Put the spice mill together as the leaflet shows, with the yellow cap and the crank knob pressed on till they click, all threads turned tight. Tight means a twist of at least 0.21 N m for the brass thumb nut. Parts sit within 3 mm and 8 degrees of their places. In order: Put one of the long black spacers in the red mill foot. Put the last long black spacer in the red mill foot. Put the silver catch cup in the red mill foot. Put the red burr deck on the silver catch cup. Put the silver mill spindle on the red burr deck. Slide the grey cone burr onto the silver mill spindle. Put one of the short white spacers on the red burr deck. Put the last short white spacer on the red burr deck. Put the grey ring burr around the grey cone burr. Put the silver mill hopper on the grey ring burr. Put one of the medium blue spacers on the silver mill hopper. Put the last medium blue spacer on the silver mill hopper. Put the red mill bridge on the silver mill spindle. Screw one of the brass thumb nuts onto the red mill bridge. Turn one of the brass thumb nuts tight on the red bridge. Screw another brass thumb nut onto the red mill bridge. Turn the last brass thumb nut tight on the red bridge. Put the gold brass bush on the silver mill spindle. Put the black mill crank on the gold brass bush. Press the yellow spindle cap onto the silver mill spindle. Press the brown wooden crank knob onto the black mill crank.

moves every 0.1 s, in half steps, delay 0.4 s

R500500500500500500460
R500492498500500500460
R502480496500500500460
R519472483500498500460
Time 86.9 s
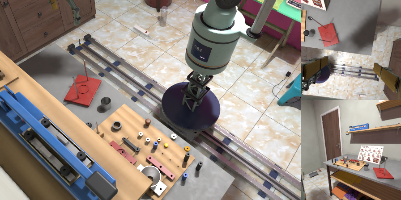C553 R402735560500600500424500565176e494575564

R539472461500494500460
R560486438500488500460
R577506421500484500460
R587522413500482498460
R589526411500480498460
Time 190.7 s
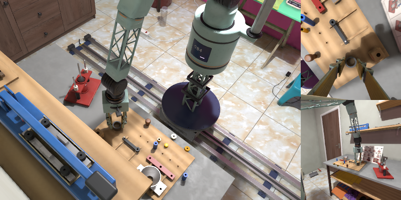C553 R479804434500600500401500487047e511610466

R444420562500512498500
R433424576502514498500
R431428578502516498500
R433430578502516500500
R433430578504516500500
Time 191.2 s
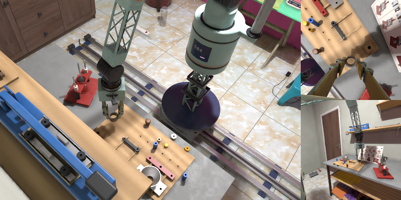C553 R473787441499600499400499491047e512598475

R433428578504514500500
R431428578504514500500
R431428578502516502500
R431428578502516502500
R431430576502514502500
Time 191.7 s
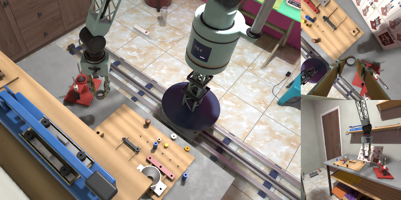C553 R455767462501600499400501505047e508585496

R435436572504514500500
R444448562504512500500
R456458550502508500500
R467476537502506502500
R475492527
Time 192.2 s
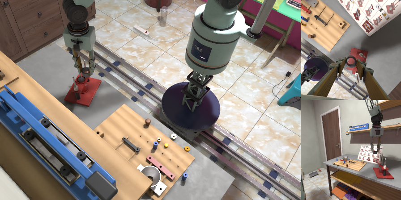C553 R435747484501600499402501520047e506574518

R481522519502502502500
R485550515502502500500
R490576510
R496584504
R500588500
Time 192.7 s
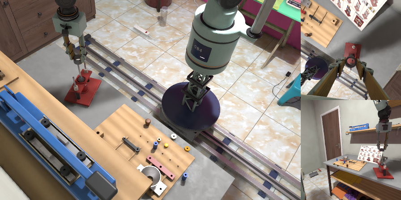C553 R427741493500600499403501524047e504573525

R502586500
R502578500
R500564498
R500544498
R500526500
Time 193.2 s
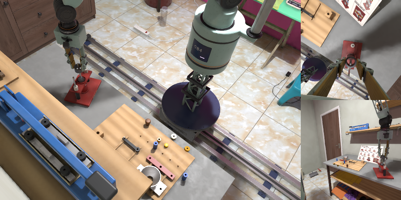C553 R425762495501600500403501525047e494585522

R502510502
R500504500
hold
R500500500
hold
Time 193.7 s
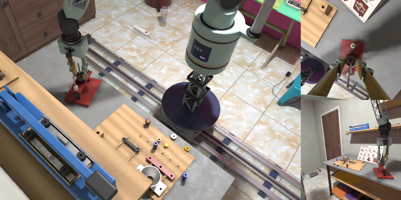C553 R425776495501600500403501525047e487594519

hold
hold
R500504500
R500508500
R500512500
R500510500
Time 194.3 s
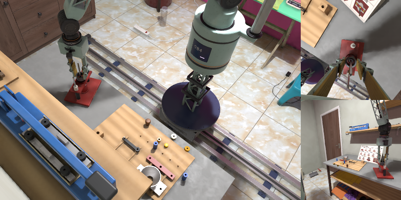C553 R425776495500600500403500525047e487594519

R500510500500500502500
R500510500
R502510500
hold
R500502500
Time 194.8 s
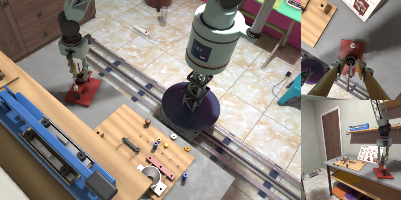C553 R425778495501600500403501525047e486596519

hold
hold
R500502500
R500504500500500500515
hold
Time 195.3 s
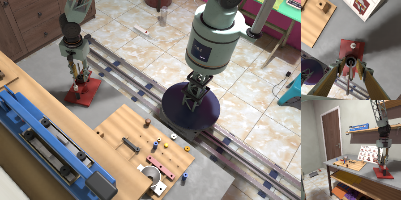C553 R425780495500600500403500525047e486597519

hold
hold
hold
hold
R500488500
R500470500
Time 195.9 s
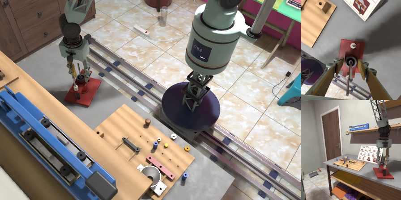C553 R425781495500600500403500525062e485598518

R502440498
R504418494500500500540
R510396488500498498540
R515386481500494498540
R517392475500492498540
R519408471500492498537
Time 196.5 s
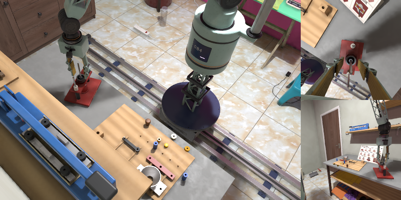C553 R425772495499600500403499525062e488593519

R519440473
R519468473502496496500
R523492465502494498500
R534508449500492498500
R553518430500486498500
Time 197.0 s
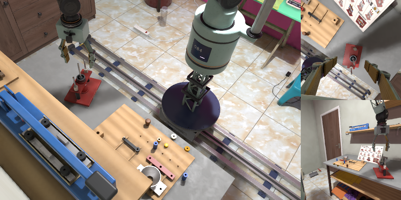C553 R430744488499600499402499520125e505573521

R563524412500480498500
R572526400500476500500
R574526401498474500500
R574526401498474498500
R572528398498476498500
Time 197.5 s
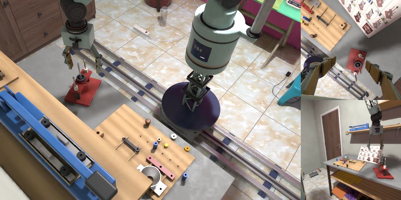C553 R441746473500600500400500509125e510573511

R572528396498476498500
R574526399498474498500
R574528399496474498500
R574528399496474500500
R574526399496474500500
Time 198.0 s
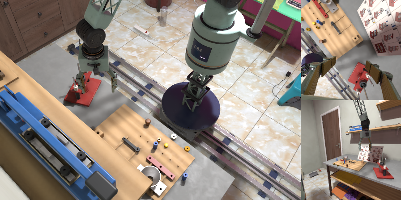C553 R459753449500600501401500488125e517576495

R574526399496476498500
R574528399496476498500
R572526398496476498500
R574528399496474498500
R572528396496474498500
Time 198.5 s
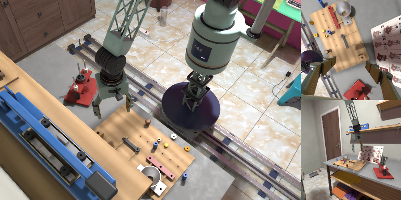C553 R479760422499600501407500465125e527582476

R574528399496474500500
R572528398496476500500
R572528398496476500500
R572528398496474498500
R567536406496476498500
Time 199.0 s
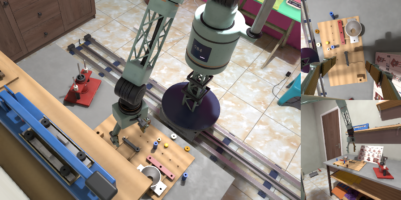C553 R499768394500600501417501444125e539591458

R557546418496480500500
R538558445496488500500
R519560471
R504548490
R498530498494500500500
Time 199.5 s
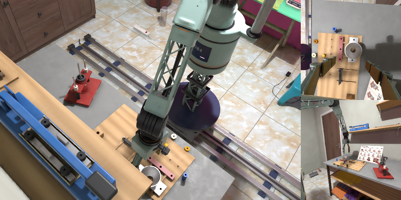C553 R518776369500600502432501427125e552604441

R498512502
R498508502
hold
hold
hold
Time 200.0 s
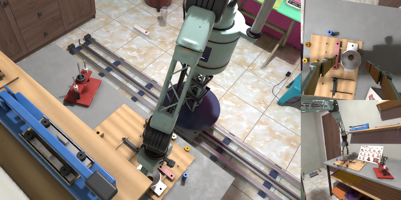C553 R522788363500600501435501424125e554615434

R500508498
R500516498
R500530498
R500536500
R500532500
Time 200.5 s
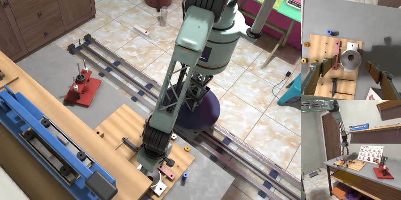C553 R522789363500600500435500424125e554615434

R500522500
R500510500
hold
hold
R500498500500500500466
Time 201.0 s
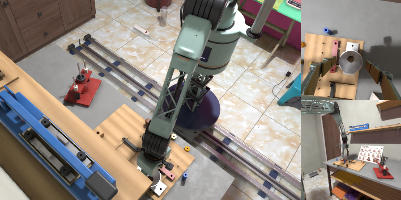C553 R522796363500600500435500424125e553620432

hold
hold
hold
hold
hold
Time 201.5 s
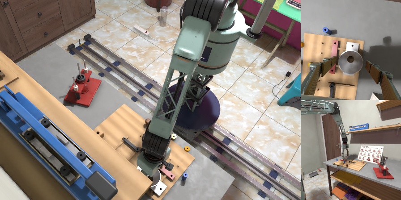C553 R522797363500600500435500424125e553621431

hold
hold
R500488502
R498474504
R489448516500502500500
R477432531500506498500
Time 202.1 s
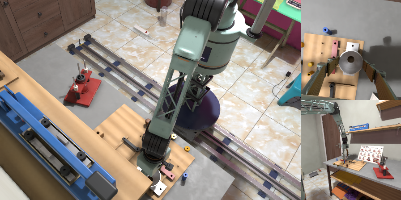C553 R522797363500600500435500424100e553621431

R458432559500512498500
R441446580502520498500
R433458594502524498500
R431460596504524498500
R431460596504524500500
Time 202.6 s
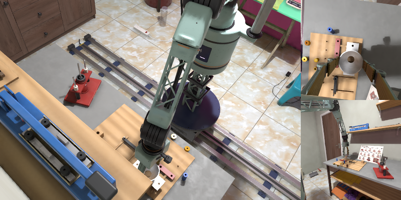C553 R519786368500600499433499426100e552613436

R431462596504524500500
R431462596504522500500
R431462596504522500500
R431462596504524500500
R429460596504524500500
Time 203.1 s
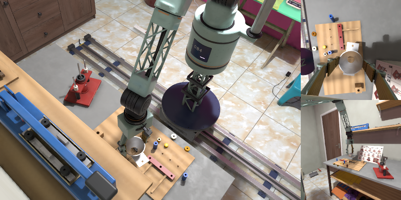C553 R499773395500600498417499444100e538595456

R430462598504524500500
R431462596504524500500
R430462598504524500500
R429460596504524500500
R429460596504524500500
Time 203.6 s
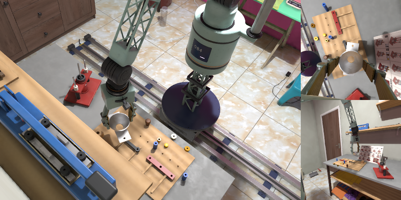C553 R482764418500600498408499461100e529586470

R431462596504524500500
R431462596502524502500
R429462596502524502500
R429462596504522500500
R431462596504522500500
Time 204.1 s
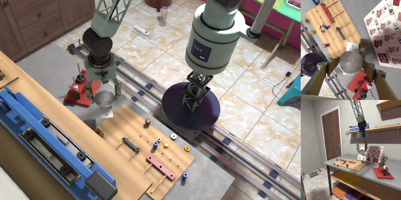C553 R463754443501600499401501483100e520578489

R431462596504524502500
R429460596502524502500
R429462594502524502500
R433468590502522500500
R443488578504518502500
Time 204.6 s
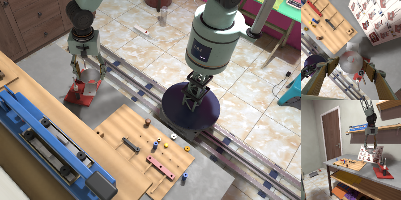C553 R445744469501600499400501505100e513572508

R456514560504512502500
R473542533
R490552514502502502500
R498546502
R500528498
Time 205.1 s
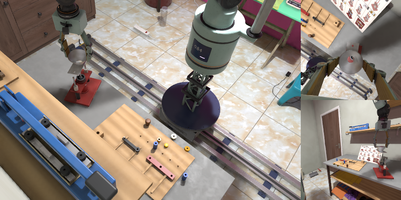C553 R428737492501600499403501524100e507571524

R500510498
R500506500
hold
R500500500
hold
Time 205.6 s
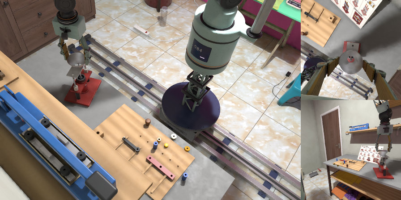C553 R425747495500600500403500526100e500577525

hold
R500500500
R500504500
R500508500
R500510500
R500510500
R500510500
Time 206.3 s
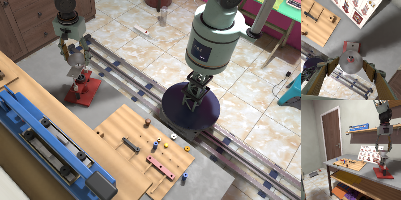C553 R425748495500600500403500526100e500577524

R500510500
R500508500
R500504500
hold
hold
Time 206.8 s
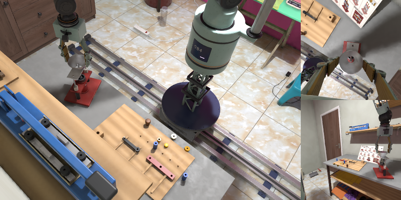C553 R425751495500600500403500526100e499579524

R500510500
R500524500
R500544500
R502556500
R500558500
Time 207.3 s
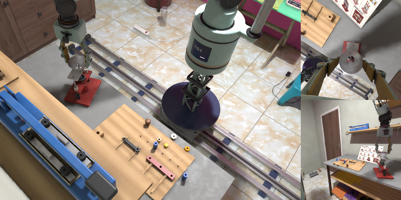C553 R425752495500600500403500526100e498579524

R500548500
R500532500
R502520500500502500515
hold
R500502500
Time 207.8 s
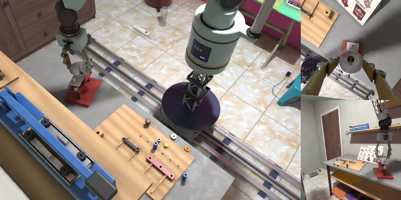C553 R425765495501600500403501526100e493587522

hold
hold
hold
hold
R500486500
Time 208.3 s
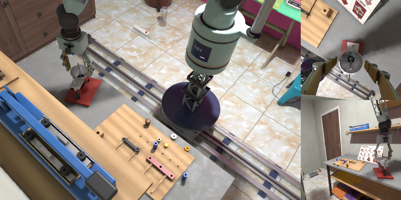C553 R425769495500600500404500527116e490590521

R500470500
R502440500
R502420500500498500500
R506412494
R512424488500498498460
R519454483500496498460
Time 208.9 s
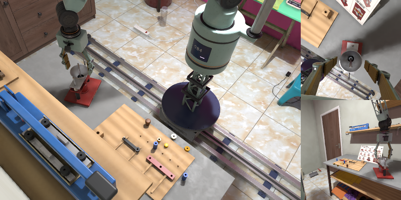C553 R425765495500600500404500527116e492588521

R525480481502496498460
R529496475502496498460
R531500469500496498460
R535502469500494500463
R539510465500494500500
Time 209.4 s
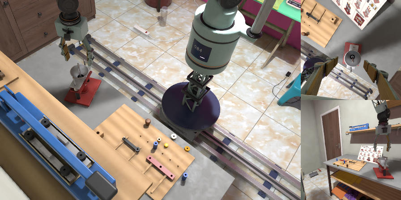C553 R429747493500600499403500524103e502575523

R558518450500492498500
R574524437500488498500
R587530425500484500500
R591534419498482500500
R593534419498482498500
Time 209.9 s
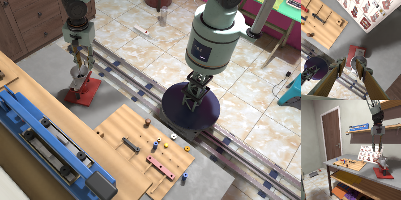C553 R438748484499600500402499519044e507573518

R593534419498482498500
R595534417498482498500
R593534419498482498500
R593534419498482496500
R593534417498482496500
